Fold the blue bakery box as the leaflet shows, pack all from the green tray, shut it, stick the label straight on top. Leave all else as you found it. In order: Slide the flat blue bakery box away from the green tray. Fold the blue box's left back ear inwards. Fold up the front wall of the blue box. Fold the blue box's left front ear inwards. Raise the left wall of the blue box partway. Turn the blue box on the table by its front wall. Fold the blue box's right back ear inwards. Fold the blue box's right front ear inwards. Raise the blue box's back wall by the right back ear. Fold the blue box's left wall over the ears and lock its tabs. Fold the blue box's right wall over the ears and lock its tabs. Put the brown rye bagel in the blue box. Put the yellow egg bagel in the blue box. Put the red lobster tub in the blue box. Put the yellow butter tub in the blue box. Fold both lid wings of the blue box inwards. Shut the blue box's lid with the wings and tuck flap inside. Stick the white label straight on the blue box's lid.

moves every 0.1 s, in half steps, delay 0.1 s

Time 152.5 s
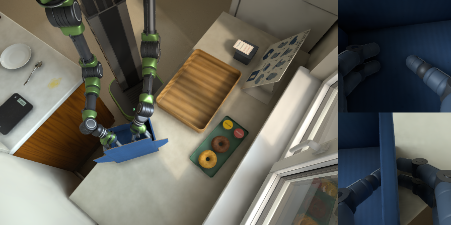C568 R410823314517577438405497470005t500487644i512509644m488509644e378780429 L451825328519576437402514487032t500523644i512473647m488475645e464761450

R502530504i500495498
R502532504
R502530502496502500500t500508497i500497500m500498500
R504530502
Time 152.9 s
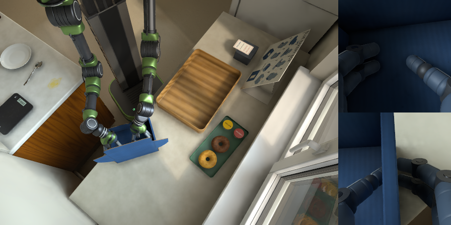C568 R410824314516577438405495469005t500486644i512509644m488508644e378780429 L451825329519575437402514487033t500523644i512473647m488474646e464761449

hold
Ri500497499
hold
hold
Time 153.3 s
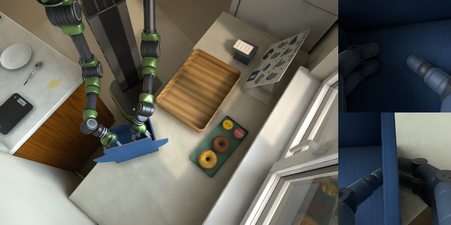C568 R410824314516577439405496469005t500487644i512510645m488509645e378780428 L451825329519575437402514487034t500524644i512473647m488473646e464761450

R502518502490502495500
R502506502489502493500t500505498i500497499m500498499
R500494502487502491500t500502500i500499500m500499500
R500482502487502489500t500499500i500501500m500501500
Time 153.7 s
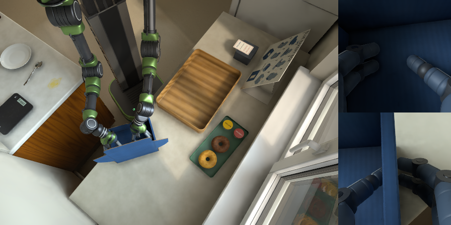C568 R410823314517577438405497470006t500487644i512510645m488510645e378780429 L451825329519576437402514487034t500524644i512473647m488473646e464761450

R502470502t500498500i500502500m500502500
R502456502t500500499i500500499m500499499
R502426502498500498500t500499500i500501500m500500499
R498398502t500497500i500503500m500503500 L499512506t500504501m500500501
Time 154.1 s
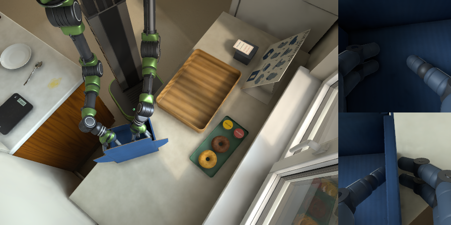C568 R410818314520573435405500470009t500486644i512512645m488511645e378780431 L451825329519576438402514487034t500524644i512473647m488473646e464761450

R489376507498496504500t500487501i500516501m500516501 L487478505t500505501
R479370512491494509500t500495501i500507501m500509501 L475436506t500507501i500497500m500497501
R460372516480488514500t500490501i500511501m500512501 L474392503t500508501i500495500m500496500
R448376515472482519500t500496500i500504500m500504500 L481366504500498500500i500496500
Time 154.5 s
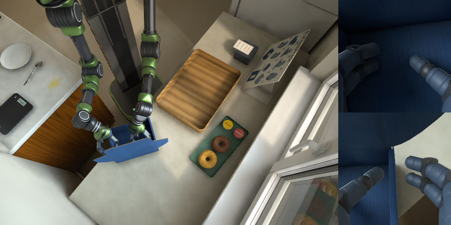C568 R408799314520572433405496468027t500478645i512522646m488522646e378780430 L449820329519577439402514487039t500529645i512472647m488472647e463762451

R443380502466478523500t500495500i500504500m500504500 L504376517500494500500t500507500i500493500m500493500
R447384483463476524500t500498500m500501500 L529394531502488502500t500504500i500496500m500496500
R452388459463476524500 L561426550506478505500t500507500i500492500m500493500
R456392441463476524500 L586448565508468505500t500504500i500496500m500496500
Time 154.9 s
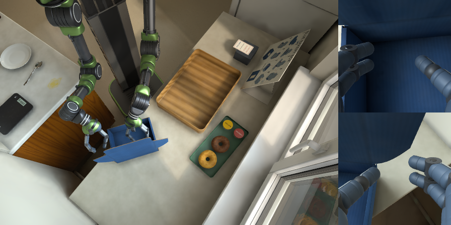C568 R399779313521560423411478459035t500473645i512525646m488525646e376780428 L450800332521577440402513483052t500535645i512466647m488466646e463764453

R457396425463476526500t500503500i500497500m500498500 L603464571509462507500t500508500i500492500m500492500
R456400415463474526500t500501500i500499500m500499500 L614466566509458507500t500504500i500497500m500496500
R457406407465474527500t500503500i500498500m500498500 L617466552509454509500t500509500i500491500m500491500
R456416403465474527500t500499500i500501500m500501500 L619466538509452509500t500503500i500496500m500496500
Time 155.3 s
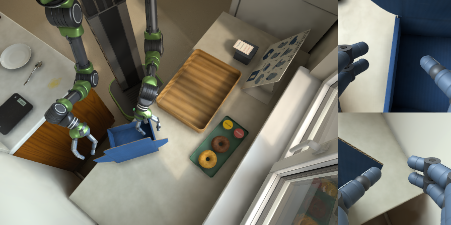C568 R392762300525547415423457454033t500474645i512524646m488524646e374776414 L467794342529581449407510464065t500542645i512460647m488460646e467769461

R456426401465474529500t500503500i500498500m500498500 L621468520509452509500t500509500i500490500m500491500
R454434403467474529500t500500501i500500501m500501500 L622466504509452509500t500503500i500496500m500496500
R453446409467474529500t500503500i500497500m500498500 L624466490507452509500t500510500i500490500m500490500
R450456417469472529500t500500501i500499500 L627464481507452511500t500504500i500497500m500496500
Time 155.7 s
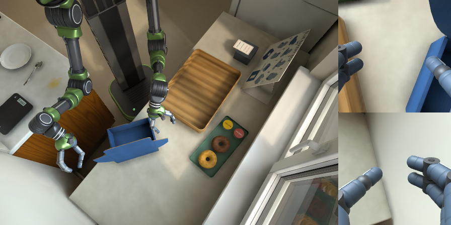C568 R385750284532534412438437453031t500476646i512524647m488524646e369768398 L487789345536585462420508440079t500549645i512452647m488452647e472768460

R449470430469472529500t500501500 L630466471505454511500t500510500i500490500m500490500
R449482445471474529500t500499500 L632464465503454510500t500504500i500496500m500496500
R463492466478482522500 L633466461503454510500t500509500i500490499m500490500
L633466461501454510500t500504500i500496499m500496500
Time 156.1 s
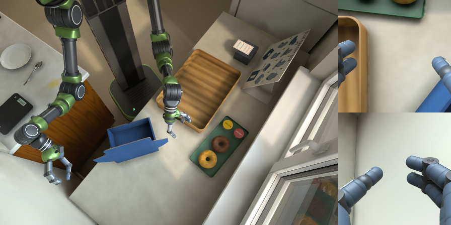C568 R377745272541525412457421457029t500476646i512522647m488522646e364760387 L508784340539589475438506421096t500557646i512444647m488444647e479761450

L635466461501456510500t500509500i500491500m500491500
L634466463499458508500t500504500i500496500m500496500
R500496504 L636466468499458508500t500509500i500491500m500491500
L636466472497458510500t500504500i500496500m500496500
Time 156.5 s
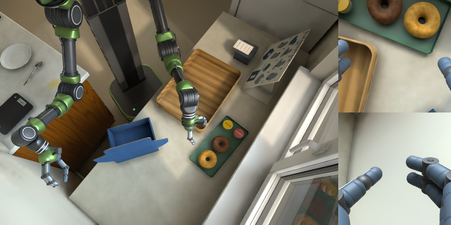C568 R376745270542523412461418459030t500476646i512522647m488522646e363759386 L530779334539591486460503409112t500565646i512436647m488436647e489748439

L637466480497456510500t500509500i500491500m500491500
L630468485497458510500
L593476493497470506500
L550484499
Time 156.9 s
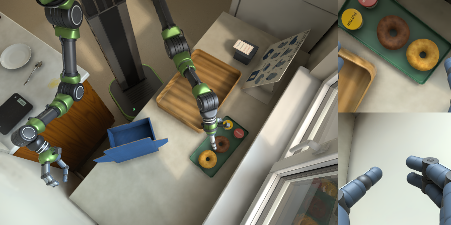C568 R375745270542523412461418459030t500476646i512522647m488522646e362759386 L552774330536593495483501401126t500574646i512427647m488426647e500731431

hold
hold
hold
hold
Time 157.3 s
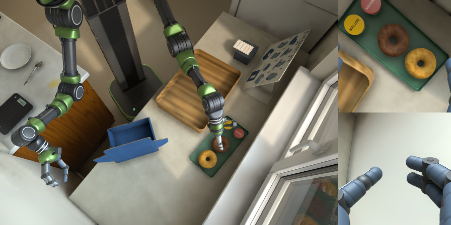C568 R375745270542523412461418459030t500476646i512522647m488522646e362759386 L556772329535593496487500401126t500575646i512426647m488426647e503724429

hold
hold
R503496506 L499498508
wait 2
R502496504
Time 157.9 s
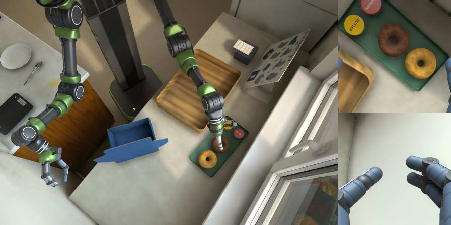C568 R376745271542523412461418459030t500476646i512522647m488522646e363759386 L556773329536593496487500401126t500575646i512426647m488426647e503725429

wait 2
R502496502 L501498506
R508496501500498500500 L505498509500498500500 B500500498
R516498500 L513498515 B500501495
R526498497500496500500 L518498520498496500500 B499501492
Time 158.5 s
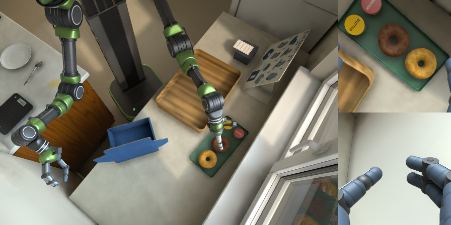C568 R376744271542523412461418459030t500476646i512522647m488522646e362759386 L556773330536593496487500401126t500575646i512426647m488426647e503725429

R537498495500496500500 L526498527498494500500 B499501490
R545496494500494500500 L531498533500494500500 B499501488
R553496490500492500500 L539498537500492500500 B499502485
R561496488500492500500 L545498539500492500500 B499502483
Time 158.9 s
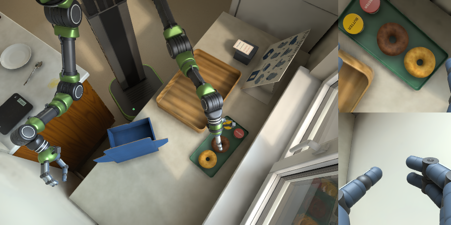C568 R374744271542524412461418459030t500476646i512522647m488522646e361758387 L555772329536593495487500401126t500575646i512426647m488426647e503728429

R569496486500490500500 L550498545500490500500 B499502482
R575498485500490500500 L554498548500490500500 B498502481
R581498484500490500500 L558498552500490500500 B498502479
R584496485498488500500 L559496555500490500500 B499502478
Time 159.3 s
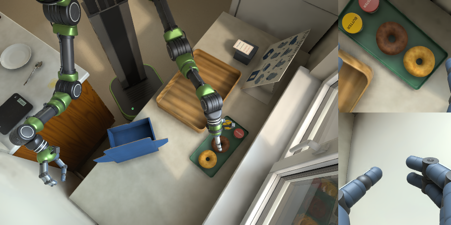C568 R373744271541524412460418459030t500476646i512522647m488522646e360757388 L554773328536593495486500401126t500575646i512426647m488426647e503731428

R588496484498488500500 L562498558500488500500 B499502478
R590498482500488500500 L565500555500488500500 B498502477
R591498483500488500500 L566500558500488500500 B498502477
R589498483500488500500 L565498557500488500500 B498503477
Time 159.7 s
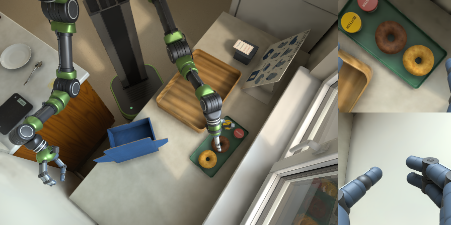C568 R372744271541523412460418460030t500476646i512522647m488522646e358755390 L554773328535593495486500401126t500575646i512426647m488426647e503735427

R589496482500488500500 L564498557500488500500 B498503478
R587496482500488500500 L563500557500488500500 B499502478
R583498483500488500500 L560498552500488500500 B499502480
R577498484500490500500 L556498547500490500500 B499502481
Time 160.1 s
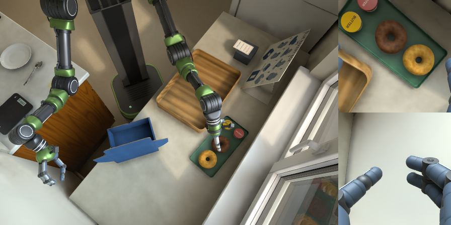C568 R372744272541524412460418459030t500476646i512522647m488522646e356752391 L553772328535593495486500401126t500575646i512426647m488426647e503739426

R571498486500492500500 L551498545500490500500 B498502482
R565496488500492500500 L547498541500492500500 B499502484
R557498490500492500500 L541498538500492500500 B499501487
R549498491 L536500532500494500500 B499501489
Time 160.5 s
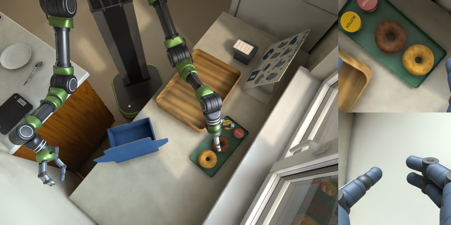C568 R372744271541524412460418459030t500476646i512522647m488522646e356750392 L554772328535593495486500401126t500575646i512426647m488426647e503742426

R541498492500494500500 L529500525500494500500 B499501491
R530498496 L522498520 B500501493
R520496498 L515498515 B500500496
L508498509
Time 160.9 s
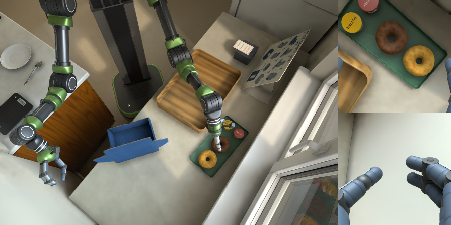C568 R373744271541524412460418459030t500476646i512522647m488522646e356749393 L554772328535593495486500401126t500575646i512426647m488426647e503743426

hold
hold
hold
E509500
E533500
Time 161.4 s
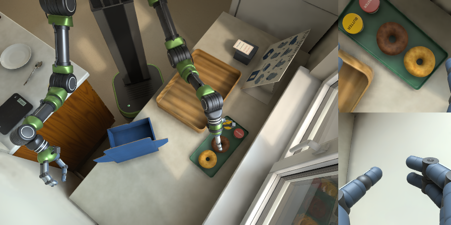C568 R374744271541524412460418459030t500476646i512522647m488522646e356749392 L555772329535593495486500401126t500575646i512426647m488426647e503743426

E564500
E589500
E595500
E579500
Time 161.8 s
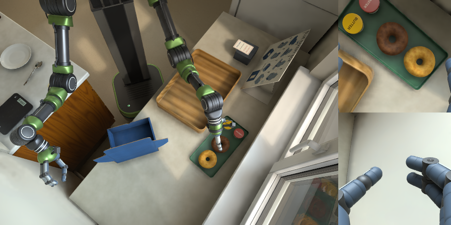C568 R374744271541524412460418459030t500476646i512522647m488522646e356749392 L555772329535593495486500401126t500575646i512426647m488426647e503743426

E549500
hold
hold
hold
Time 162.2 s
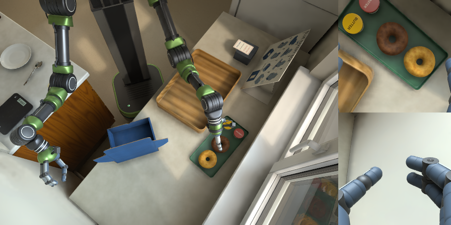C568 R374744271541524412460418459030t500476646i512522647m488522646e356749392 L555772329535593495486500401126t500575646i512426647m488426647e503743426

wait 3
L501500504
R501508502e501506496 L501508504e501504496
R501522502e501520496 L501522504e501518496
R501538502e501536498 L499540502e501534496
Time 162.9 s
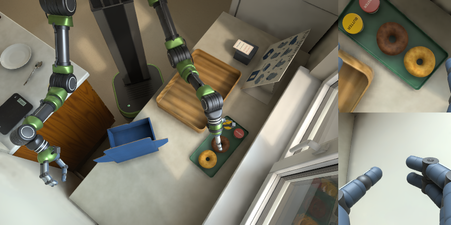C568 R374745271541524412460418459030t500476646i512522647m488522646e356749392 L555773329535593495486500401126t500575646i512426647m488426647e503744426

R499552502e501548498 L499554502e501546498
R499564502e500554500 L499564502e501552498
R499562504e500554500 L499562502e501552498
R501556504e501552498 L499556504e501550498
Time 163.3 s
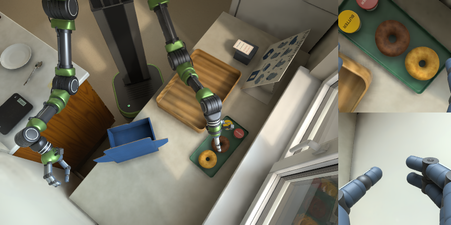C568 R374753271541524412460418459030t500476646i512522647m488522646e356756393 L555781329535593495486500401126t500575646i512426647m488426647e503751426

R501550504e501550498 L499552504e501548496
R501550502e501550496 L501552504e501548496
R501550502e501550496 L501550502e501548496
R499552502e501550496 L501552502e501548496
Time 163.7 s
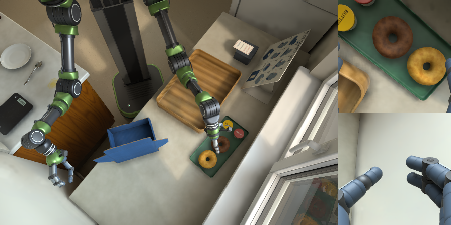C568 R374762271541524412460418459030t500476646i512522647m488522646e356765393 L555790329535593495486500401126t500575646i512426647m488426647e503760426

R499550502e501550496 L499550502e501548496
R499550502e501550496 L499552502e501548496
R501548504e501550496 L499550502e501550496
R501542504e502550494 L499544502e502548494
